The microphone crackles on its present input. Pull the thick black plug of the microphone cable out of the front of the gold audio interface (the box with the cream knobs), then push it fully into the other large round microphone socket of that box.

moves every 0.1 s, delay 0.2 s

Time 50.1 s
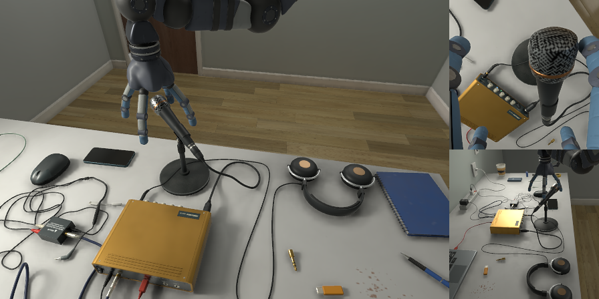C541 R459591383500600500598500481150t500414647i586500647m500586647r414500647e519539412

hold
Ri502500499r497500499
Ri510500495r489500495
Ri514500493r480500489
Ri519500489r481500489
Ri515500491r484500489
Ri512500492r489500491
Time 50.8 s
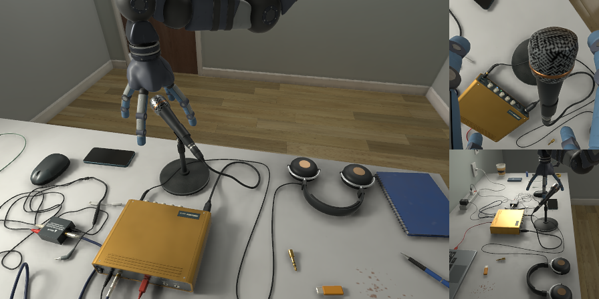C541 R459591384500600500598500481150t500414647i600500640m500586647r397500638e519539412

Ri509500493r493500494
hold
hold
R503496494500504501500t500504500m500496500
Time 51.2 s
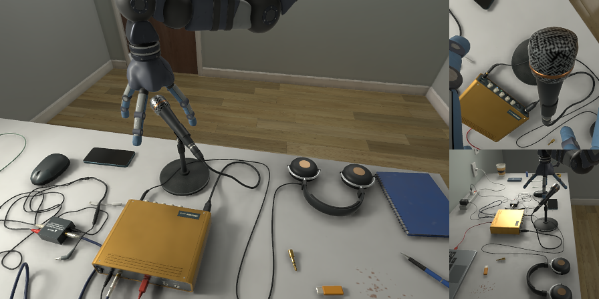C541 R459591384500600500598500481150t500414647i613500630m500586647r386500630e519539412

R508489485500510503500t500507500m500493500
R515484476500518505500t500510500m500491500
R520482470499527506500t500510500m500490500
R523485469497533506500t500508500m500490500
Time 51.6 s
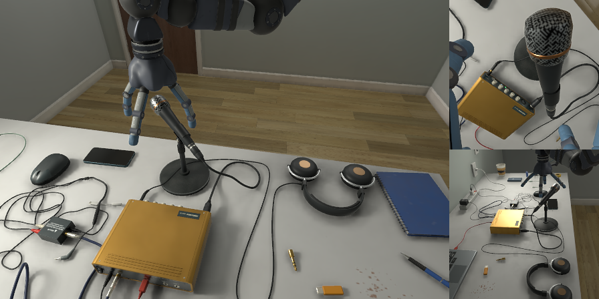C541 R462586377495600500594505466140t500422647i614500629m500578647r386500629e521540410

R524491473495537505500t500507500m500490500
R525498479494539504500t500505500m500489500
R526502485493541503500t500506500m500489500
R526504490492542502500t500506500m500490500
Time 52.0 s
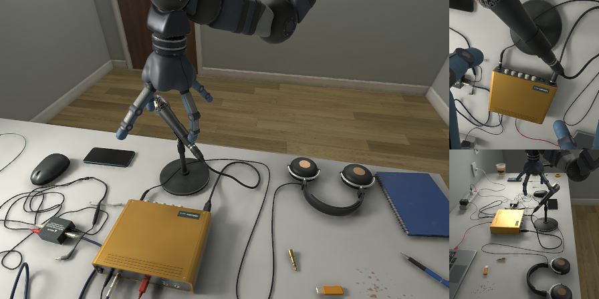C541 R473582366486599499562508422117t500432647i614500629m500565647r386500629e529544406

R527506493492543501500t500507500m500496500
R527508496492544500500t500508500m500497500
R527510499492544499500t500497500
R527511502491545499500t500505500i497500502m500484498r502500502
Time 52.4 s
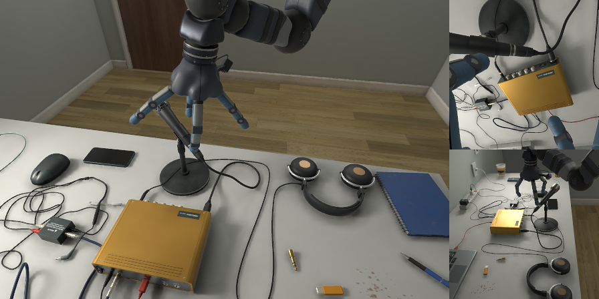C541 R485584362483598498501498400101t500441647i614500629m500557647r386500629e538550408

R527513504491546498500t500499500i500500499m500499500r499500500
R525518503491546496500t500503500i501500499
R522524501490547493500t500503499i502500499m500499500
R515528499491541492500m500503500
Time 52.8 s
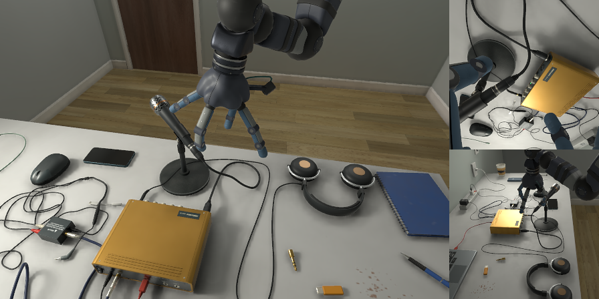C541 R497591363484599496436487424095t500441647i613500630m500553647r385500629e547555412

R507529498493532493500t500502500
R502521498495520495500
R500509499
hold
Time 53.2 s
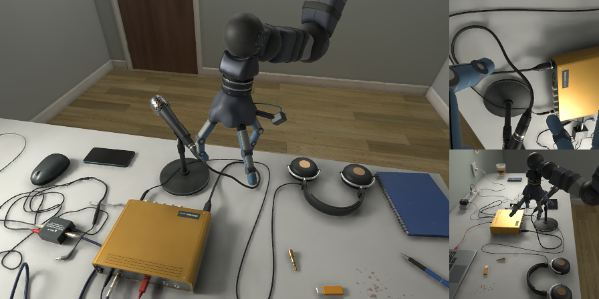C541 R501602363491599492407489466094t500445647i615500629m500555647r387500630e551557415

R500500500500500500500
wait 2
B499498503
B498494510
B496489520
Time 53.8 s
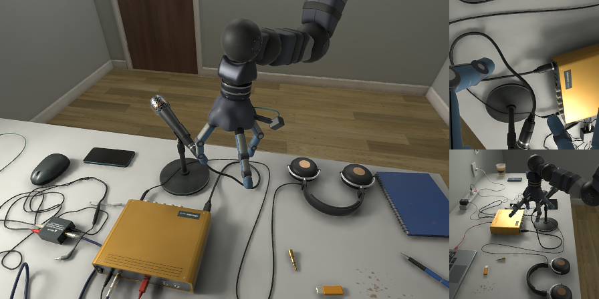C541 R501603363491599492406489467095t500445647i614500629m500555647r387500630e551557415

B493483530
B491477539
B490471547
B489467555
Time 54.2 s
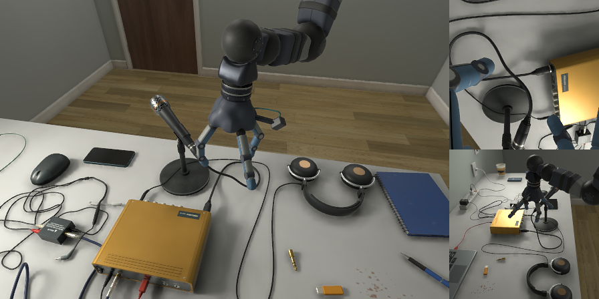C541 R502603361492599491409489460095t500445647i614500629m500555647r387500630e546557417

B487463561
B486460567
B486457572
B486455575
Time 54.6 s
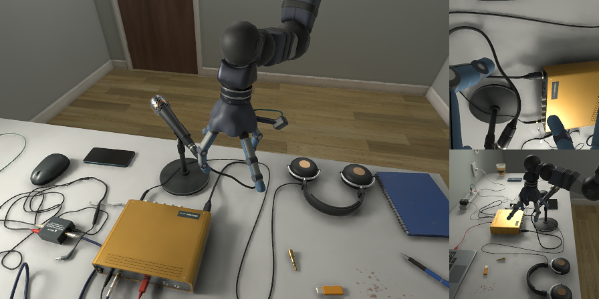C541 R502603357494599490417489445095t500445647i614500629m500555647r387500631e535557421

B485454577
B485454578
B485454578
B485454577
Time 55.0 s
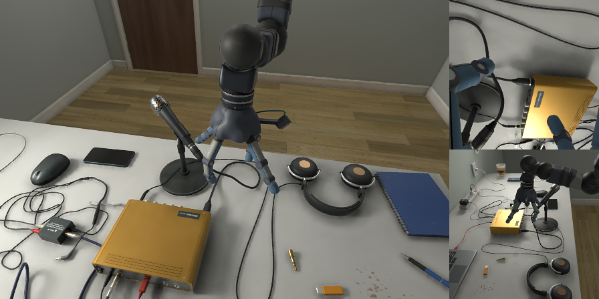C541 R504603352496599489432489427095t500445647i614500629m500555647r387500631e522557422

B486456574
B487459569
B487462564
B488466558
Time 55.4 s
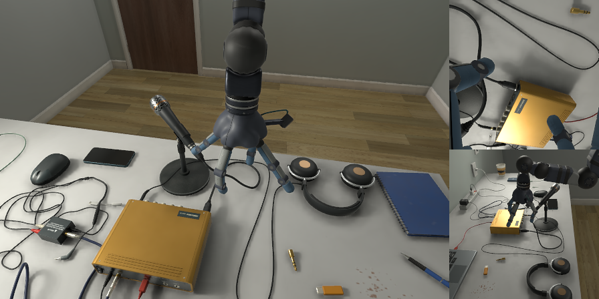C541 R507603348499599488451489413095t500445647i614500629m500555647r387500631e508557419

B490470550
B491475542
B493480533
B495486524
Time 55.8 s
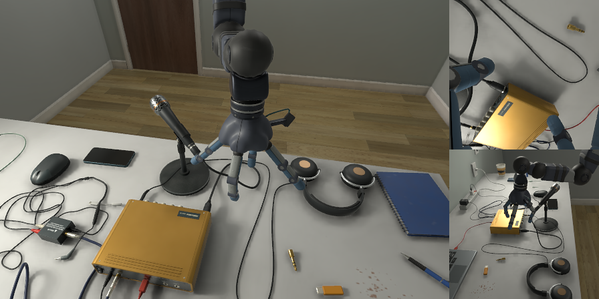C541 R510603345501599488467489406095t500445647i614500629m500555647r387500631e500557416

B497492515
hold
hold
R500503500 B500500500
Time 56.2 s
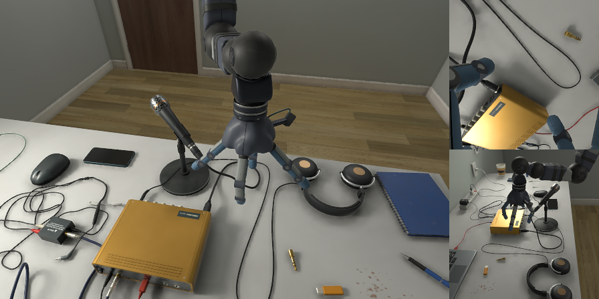C541 R511603344502599488473489404095t500445647i614500629m500555647r387500631e497557415

R500518497500501500500t500504500m500496500
R500534494500502499500t500507500m500493500
R501541493500503499500t500510500m500490500
R501540493500503500500t500504499m500495499r499500499
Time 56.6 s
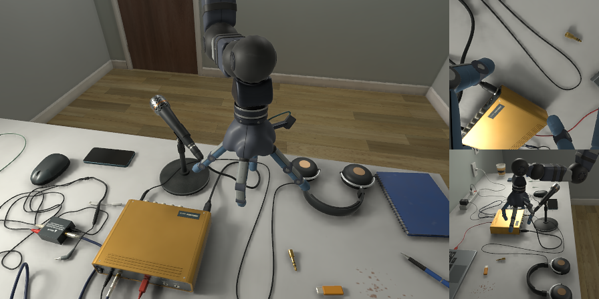C541 R512608343502599488472489405091t500447647i614500629m500554647r387500631e497558415

R500536493499503500500t500514497i498500502m500480496r501500501
R500532494t500502500i500500499m500498500r498500498
R501526496499501500500t500505500i500500499m500493500r498500498
R500519496500502500500t500497501i502500498m500505501
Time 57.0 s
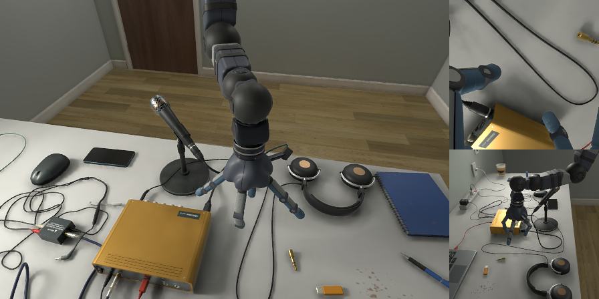C541 R512625340502599489468490406064t500459645i614500630m500539645r388500631e498556412

R500513497i502500498r497500497
R500509497m500504501r497500497
R499505496499501500500
R499501492498502500500
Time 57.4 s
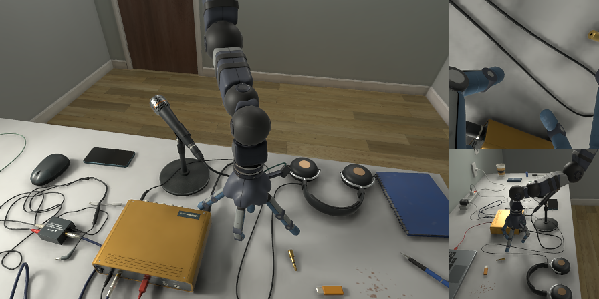C541 R512633338502599489466490406068t500457646i611500632m500542646r388500631e498555409

R499499490498502499500i503500498
R498499489499503499500r498500498
R497498487498503499500i504500496r498501498
R497498485498502499500r498502498
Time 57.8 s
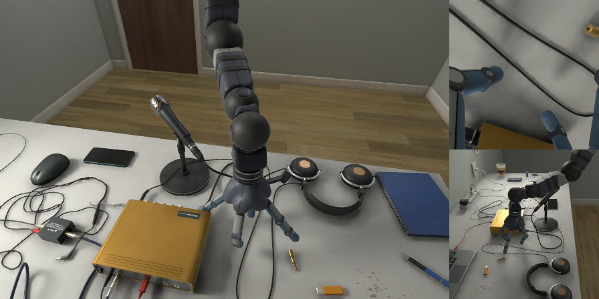C541 R511634335502599487462488408070t500457646i612500632m500543647r387498631e498553406

R497498486498502499500i502500498r497504498
R497497485498502499500
R497498486498502499500
R497498486498501499500r497505496
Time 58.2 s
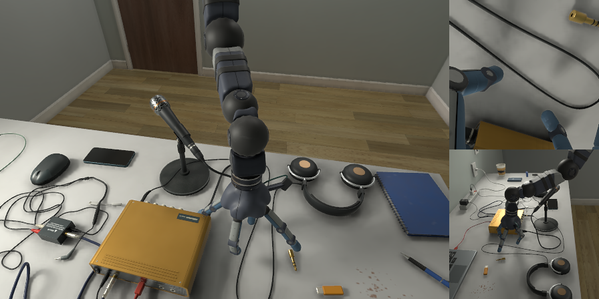C541 R511633330502599484457487410070t500457646i614500629m500543647r387497631e498551402

R497498488499500500500r497506497
R497497489499500500500r498506498
R497497490499500500500r496506496
R497498492499500500500r497506497
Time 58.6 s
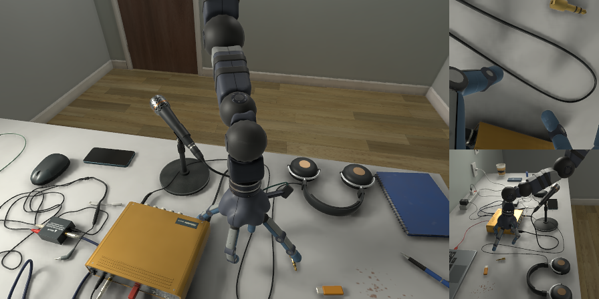C541 R510633325502598482454486412070t500457646i614500629m500543647r386498629e498548398

hold
Rr496505496
hold
Rr496502497
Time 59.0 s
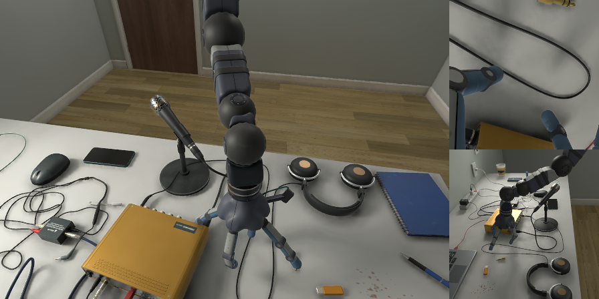C541 R509633323503598481452485413070t500457646i614500629m500543647r385501628e498547397

R498498499500500500500t500501501m500498500r500500501
R493495504501505496500t500505501m500494500r502499502
R488491511501510492500t500508500m500491500r503498503
R485490516501513490500t500510500m500489500
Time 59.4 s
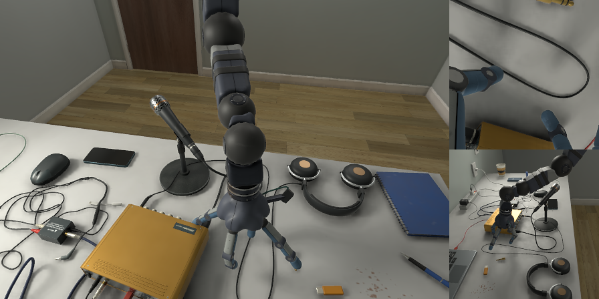C541 R509632323504598481451485414069t500458647i614500629m500542647r383502627e496548398

R485489517501513489500t500510500m500489500
R485489515500513489500t500506500m500494500
R485491514499513489500t500506500m500494500
R486492513500513488500t500505498i500500501m500494498r501500501
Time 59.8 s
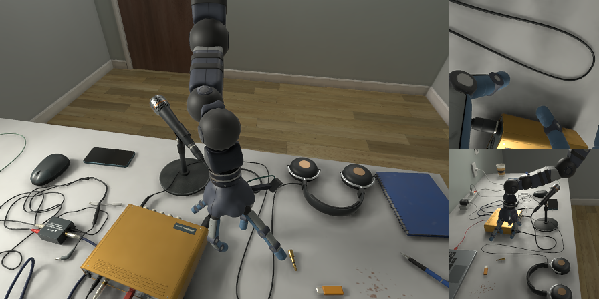C541 R503627329514597480433495426045t500470647i614500629m500530647r385500629e487554406

R486493513501513488500t500514494i496500504m500481492r504500503
R485495514502513488500t500501500i499500500m500499500r500501500
R484497515503513488500t500506498i499500501m500491496r502500502
R485501514503514490500t500495503i503500497m500507504r498500498
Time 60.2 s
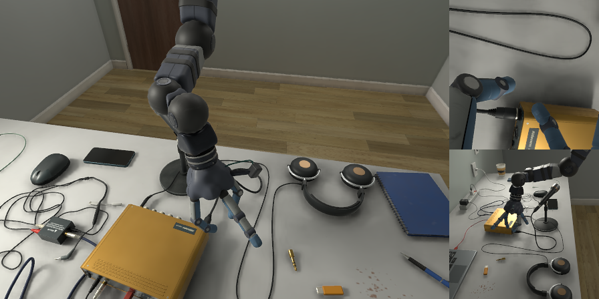C541 R497624335526593476420507441022t500480644i613500631m500518643r388500631e479555410

R487505513504515492500
R491508510505515494500i503500497m500507503
R492509505505515496500i503500497r496500496
R496509503505516497500r496500496
